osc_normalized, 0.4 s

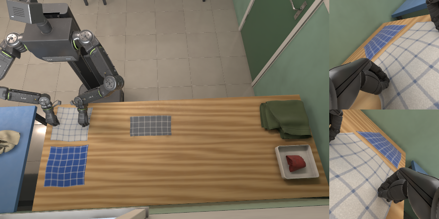R 449 -104 793, 5 4 -100, 100 3 5, 0, tips 12 37 105, 18 45 106, 4 43 105, -11 38 103, -23 40 92. L 458 83 791, 4 -4 -100, -99 11 -5, 0, tips 11 -40 102, 17 -45 104, 4 -47 104, -10 -43 102, -23 -45 92. Base. Camera 967 634 2217, -38 2 -92, 4 100 0

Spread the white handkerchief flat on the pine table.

[0.000, 0.000, 0.000, 0.000, 0.000, 0.000, 1.00, 0.010, 0.085, -0.028, -0.009, -0.049, -0.024, -0.001, -0.022, -0.014, 0.000, 0.000, 0.000, 0.000, 0.000, 0.000, 0.000, 0.000, 0.000, 0.000, 0.000, 0.000, 1.00, -0.008, 0.045, 0.035, 0.009, 0.004, 0.016, 0.000, 0.023, 0.007, 0.000, 0.035, 0.000, -0.001, 0.035, 0.000, 0.000, 0.000, 0.000]
